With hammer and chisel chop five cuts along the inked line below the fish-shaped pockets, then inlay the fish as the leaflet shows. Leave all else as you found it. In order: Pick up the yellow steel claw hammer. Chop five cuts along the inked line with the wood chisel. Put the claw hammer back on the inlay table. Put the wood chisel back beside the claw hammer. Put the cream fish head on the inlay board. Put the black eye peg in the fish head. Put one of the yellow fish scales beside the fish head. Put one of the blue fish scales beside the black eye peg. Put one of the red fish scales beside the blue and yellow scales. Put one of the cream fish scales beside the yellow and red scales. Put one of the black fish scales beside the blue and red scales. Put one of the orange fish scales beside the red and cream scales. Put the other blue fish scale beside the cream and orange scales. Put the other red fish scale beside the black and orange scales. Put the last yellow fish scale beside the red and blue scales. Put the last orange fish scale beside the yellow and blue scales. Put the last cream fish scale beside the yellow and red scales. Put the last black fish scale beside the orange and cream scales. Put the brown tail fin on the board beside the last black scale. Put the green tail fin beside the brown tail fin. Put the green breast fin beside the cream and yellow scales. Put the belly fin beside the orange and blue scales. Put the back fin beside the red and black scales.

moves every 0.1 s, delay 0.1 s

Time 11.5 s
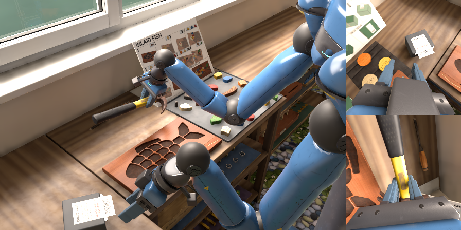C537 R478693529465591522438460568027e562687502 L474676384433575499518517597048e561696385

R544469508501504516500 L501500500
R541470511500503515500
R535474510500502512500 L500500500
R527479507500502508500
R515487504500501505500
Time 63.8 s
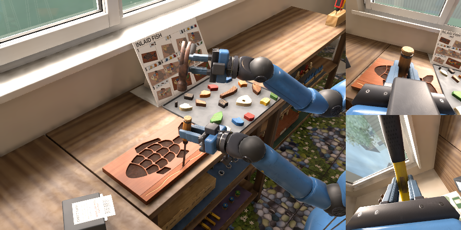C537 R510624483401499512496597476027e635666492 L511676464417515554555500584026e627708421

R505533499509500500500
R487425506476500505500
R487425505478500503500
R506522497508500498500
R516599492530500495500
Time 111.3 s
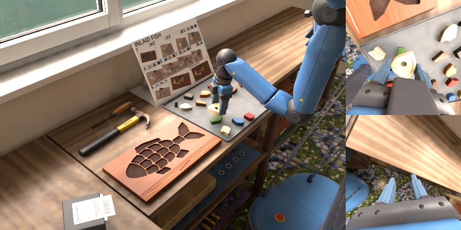C537 R665675638480587544516458589042e701675556 L547706534497600503472496596063e612675491

L452500453497518501500
L453500453497518500500
L453500454497517499500
L453500454498517498500
L453499454498518498500
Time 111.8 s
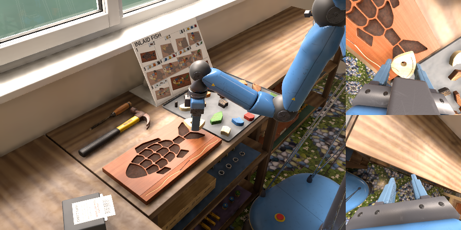C537 R665675638480587544516458589042e701675556 L521706508498600501505500600063e599674493

L452499454499518499500
L452500454499517500500
L453500454499517500500
L452499454499518500500
L452499454499518501500
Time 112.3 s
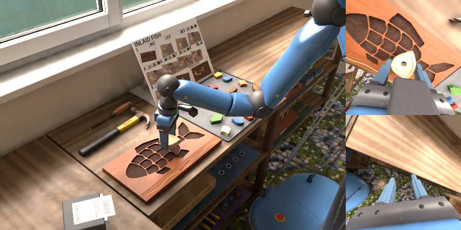C537 R665675638480587544516458589042e701675556 L496706483501600500538500593063e576666488

L452500454500517501500
L454502456500517501500
L461509463499515501500
L470515472499511501500
R501500500 L483510485
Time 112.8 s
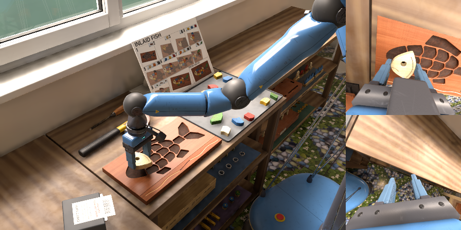C537 R665675638480587544516458589042e701675556 L473710460501600500564500577063e553649477

hold
hold
hold
L500500500500501500500
hold
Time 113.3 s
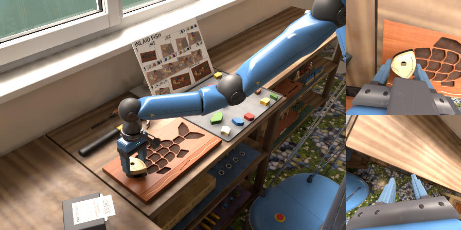C537 R666675638480587544516458589042e701675556 L470711457500600499566501575063e548644475

L500502500
L500506500500501500500
L500509500
L500509500
L500508500
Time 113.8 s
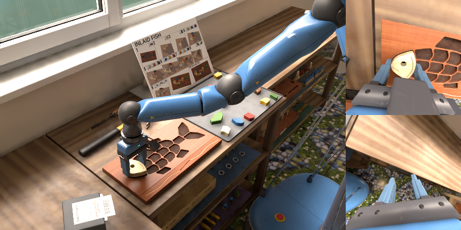C537 R666675638480587544516458589042e701675556 L470714457500600499567501574063e548643474

L500506500
L500506501
hold
hold
L499499501
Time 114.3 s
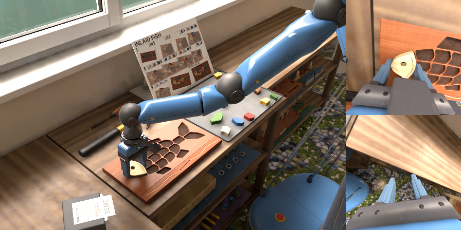C537 R666675638480587544516458589042e701675556 L470716457499600499567501574063e547643474

L500494501
L500494500
hold
L501498500
hold
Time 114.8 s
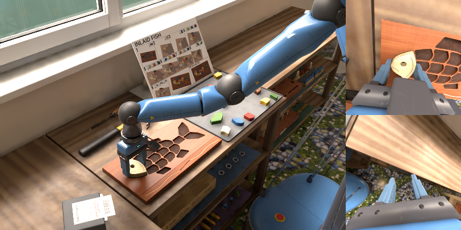C537 R665675638480587544516458589042e701675556 L470714457500600499567501574063e548644475

L500500500
L500502500
L500503500
L500504500
L500503500
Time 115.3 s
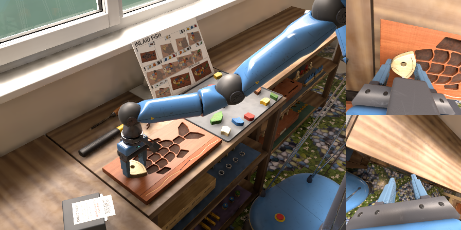C537 R665675638480587544516458589042e701675556 L470715457500600499567501574063e548643475

L500503500
L500504500
hold
hold
L499497500
L500493500
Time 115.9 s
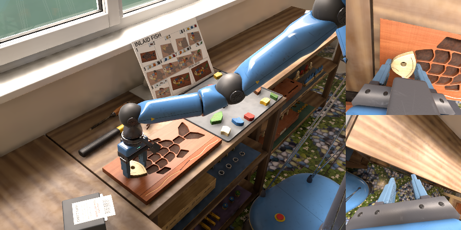C537 R666675638480587544516458589042e701675556 L470716457500600499567501574063e547643474

L500493500
hold
hold
hold
L500502500
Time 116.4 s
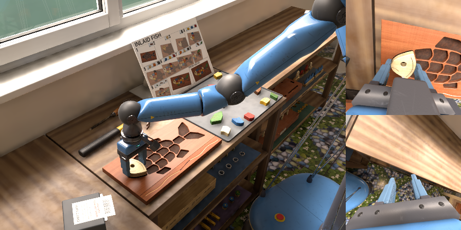C537 R666675638480587544516458589042e701675556 L470714457500600499567501574063e548644475

L500504499
L500505499
L500504500
L500503500
L500504500
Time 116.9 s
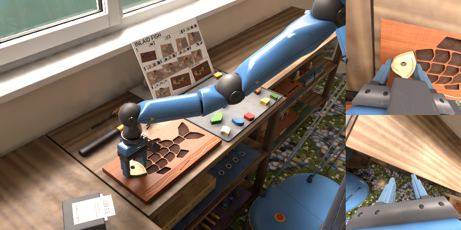C537 R666675638480587544516458589042e701675556 L470715457500600499567501574063e547643474

hold
hold
L500497500
L500493500
L500493500
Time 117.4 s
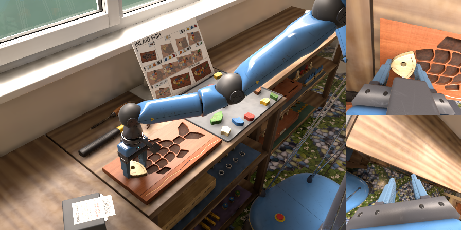C537 R666675638480587544516458589042e701675556 L470715457500600499567501574063e548643474

hold
hold
hold
L499502501500499501500
L498504501
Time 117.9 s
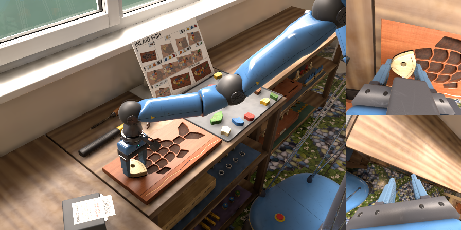C537 R666675638480587544516458589042e701675556 L470714457500600499567501574063e548644475

L499505501
L500504500
L500505500
L499505500
hold
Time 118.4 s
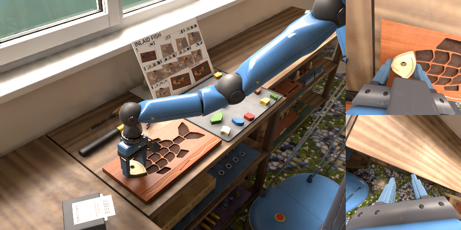C537 R666675638480587544516458589042e701675556 L470715458499600499566501575063e547643475

hold
L500500500
L500495500
L500494500
hold
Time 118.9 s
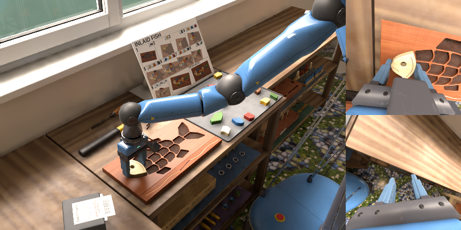C537 R665675638480587544516458589042e701675556 L470715458499600499566501575063e548644475

hold
hold
L500502499
L500504499500501499500
L500505499
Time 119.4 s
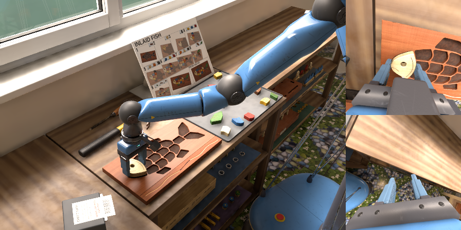C537 R666675638480587544516458589042e701675556 L470714457499600499566501575063e548644475

L500504499
L500504500
L500505500
hold
hold
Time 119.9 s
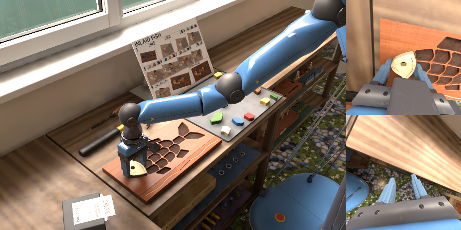C537 R666675638480587544516458589042e701675556 L470716457500600499567501574063e547643474

L499497500
L499493500
L499493500
hold
hold
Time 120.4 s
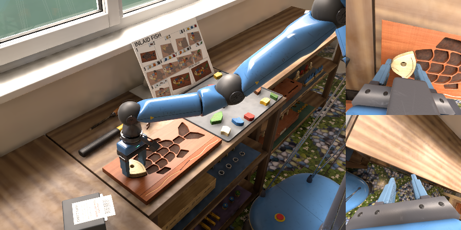C537 R665675638480587544516458589042e701675556 L470714457500600499567501574063e547643474

hold
L501502500
L501505500
L501505501
L501504500
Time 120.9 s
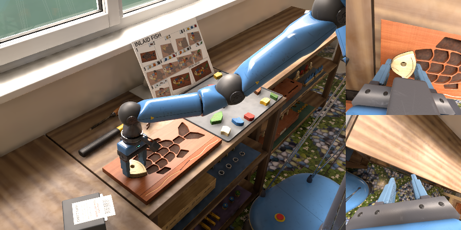C537 R665675638480587544516458589042e701675556 L470715457500600499567501574063e548643475

L501504500
L501505500
hold
hold
L500498501
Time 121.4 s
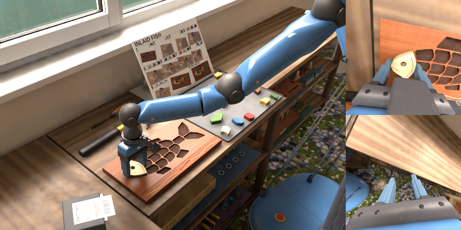C537 R666675638480587544516458589042e701675556 L470716457500600499567501574063e547643474

L500493501
L501493501
L501496500
hold
hold
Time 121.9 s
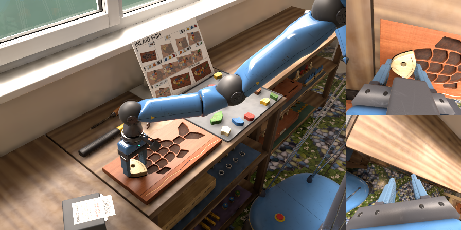C537 R665675638480587544516458589042e701675556 L471714458500600499567501574063e548644475

hold
hold
L500502499500499500500
L500504498
L500504499
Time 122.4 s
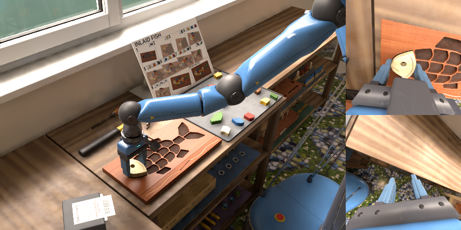C537 R665675638480587544516458589042e701675556 L470714457500600499566501575063e548644475

L500504500
L500504500
L500503500
hold
hold
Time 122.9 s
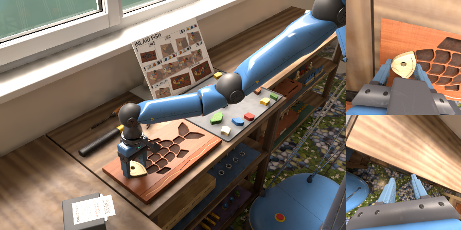C537 R666675638480587544516458589042e701675556 L470716457500600499566501575063e547643474

L500498500
L500493500
L500493500
hold
hold
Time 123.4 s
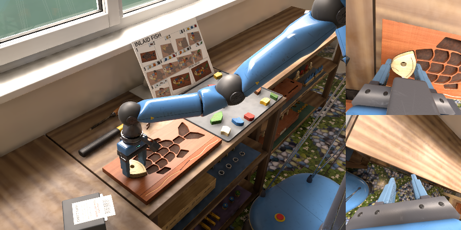C537 R665675638480587544516458589042e701675556 L470714457500600499566501575063e548644474

hold
L499502501
L498504502500501501500
L498504502
L500504501
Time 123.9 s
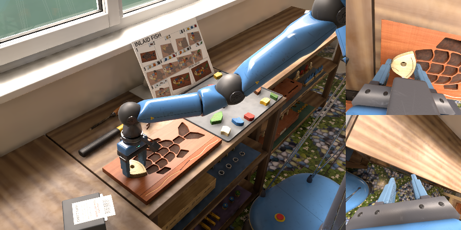C537 R665675638480587544516458589042e701675556 L470715457499600499567501575063e548643475

L500504500500500500500
L499505500
hold
hold
L500500500
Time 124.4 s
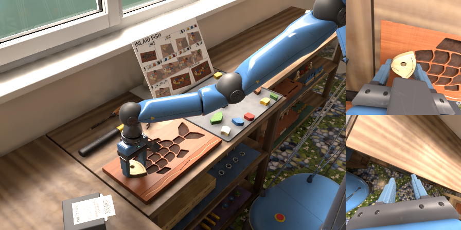C537 R666675638480587544516458589042e701675556 L470715458499600499567502574063e547643475

L500495500
L500494500
hold
hold
L500499500
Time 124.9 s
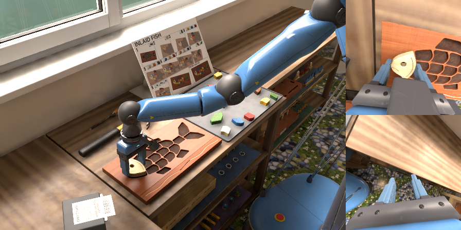C537 R665675638480587544516458589042e701675556 L470714458499600499567501574063e548644475

hold
L500499500498500498500
L501497499497501497500
L501497499496501496500
L501498499496501495500
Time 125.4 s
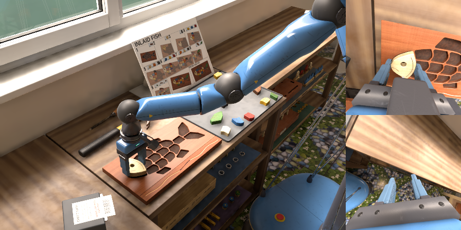C537 R665675638480587544516458589042e701675556 L470714458502600497567501574063e547642475

L501499499
L500500499499500499500
hold
hold
L500500501
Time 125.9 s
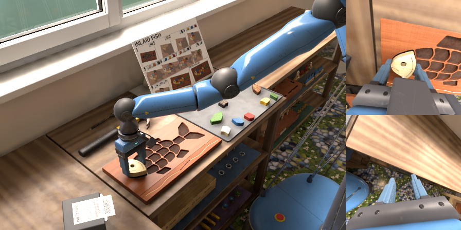C537 R665675638480587544516458589042e701675556 L470713457506600493568501574063e544639476

L501502502
L501503501500500499500
L500504500
L499504500
L500504500
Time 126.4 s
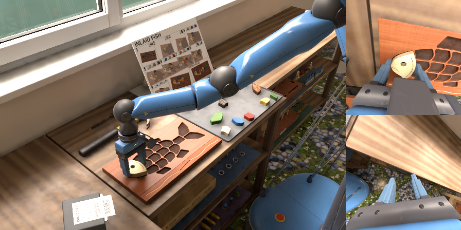C537 R665675638480587544516458589042e701675556 L470715457507599493568500574063e542637476

L500504500
L500503500
hold
hold
L500500500500500500510
L500500500500500500505
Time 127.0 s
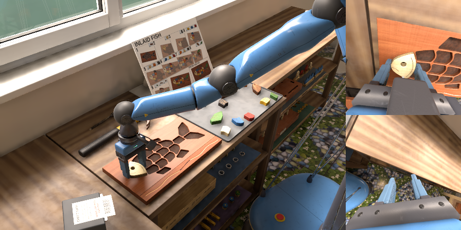C537 R666675638480587544516458589042e701675556 L470717457507599493568500574063e542636476

hold
hold
hold
hold
L500498500
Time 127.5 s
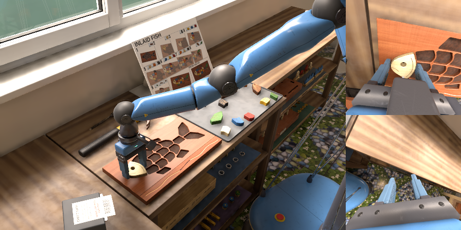C537 R665675638480587544516458589042e701675556 L470717457507599493568500574068e542636476

L500492500
L501488500
L501492500
hold
L500499500
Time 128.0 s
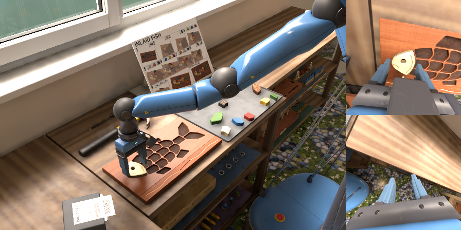C537 R666675638480587544516458589042e701675556 L470713457507599493568500574068e543638476

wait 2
L504489512501500501460
L509479526501500501460
L515484541501499500460
L519492553501499500500
L522498558501499501474
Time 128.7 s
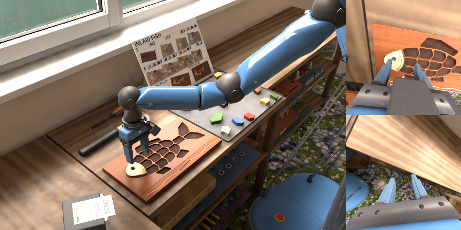C537 R666675638480587544516458589042e701675556 L474707468506600494567500574053e550647481

L522500559501499501500
L522500558501499501500
L521500558502499500500
L521501558502498500500
L521500559501498501500
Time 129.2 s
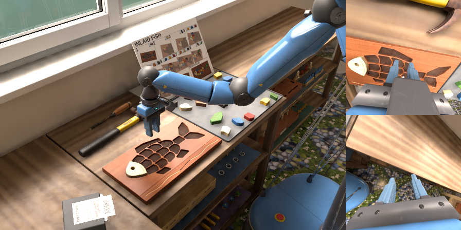C537 R665675638480587544516458589042e701675556 L485706500504600496566501575027e562658495

L521500558501499501500
L521500558502499501500
L521500558502499501500
L521500557502499501500
L521501557
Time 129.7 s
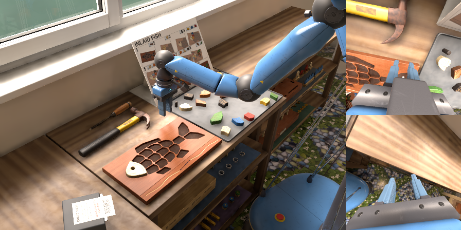C537 R666675638480587544516458589042e701675556 L496707533502600498564501577027e569661506

L520502556501499501500
L517507548501499501500
L513512535502499500500
L507508519
L502502506
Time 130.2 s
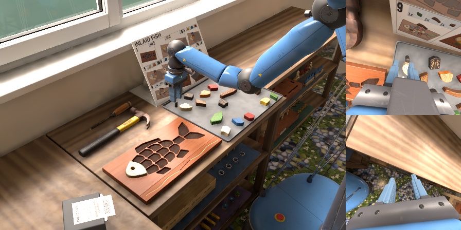C537 R666675638480587544516458589042e701675556 L506710560500600499562500578027e572660517

hold
hold
L499506499
L499512499500500501500
L499513499
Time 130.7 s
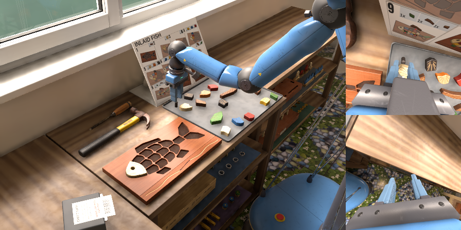C537 R666675638480587544516458589042e701675556 L506711561500600500562500578027e573660517

L500510500
L500505500
hold
hold
L500499500500500500474
hold
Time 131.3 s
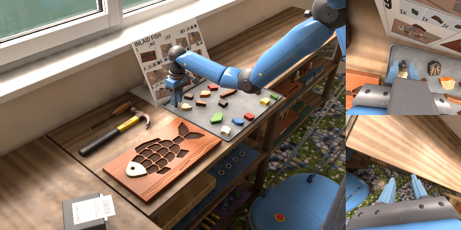C537 R666675638480587544516458589042e701675556 L506716561500600500562500578027e573660517

hold
hold
hold
hold
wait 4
L500488500
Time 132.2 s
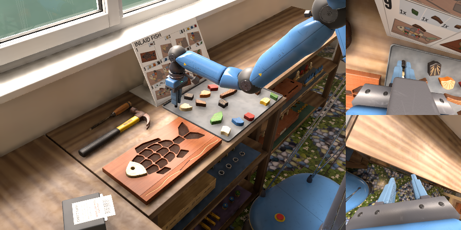C537 R666675638480587544516458589042e701675556 L506716561500600500562500578011e573660517

L499477497
L495477486
L490484471
L484491457
L480496448
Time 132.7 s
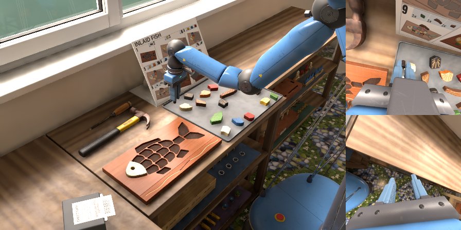C537 R666675638480587544516458589042e701675556 L504707555499600500562500578011e572660515

L479499445
L479500445
L479500444
L479500444
L479499445
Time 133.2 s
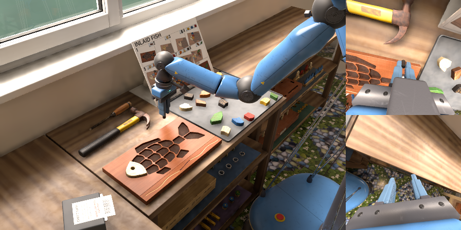C537 R666675638480587544516458589042e701675556 L493706525500600501562500578012e568661503

L479499444
L479500444
L479500445
L479500445
L479499444
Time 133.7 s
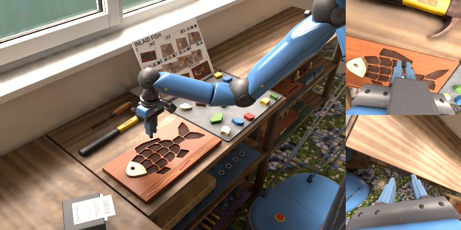C537 R666675638480587544516458589042e701675556 L481706494500600501562500578012e561657491

L479499444
L479500446
L482503453
L486505463
L492503480
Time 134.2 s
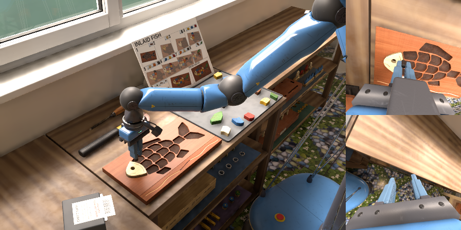C537 R665675638480587544516458589042e701675556 L470707464500600501562499578012e549646477

hold
hold
hold
L500500500
hold
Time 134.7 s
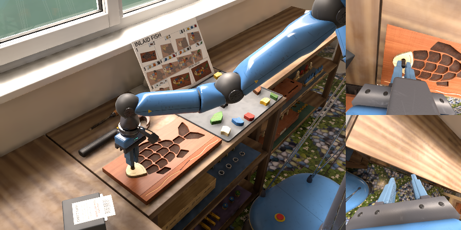C537 R666675638480587544516458589042e701675556 L468708459500600500562500578012e547642475

L500503500
L500507500
L501510500
L501510499
L500510499
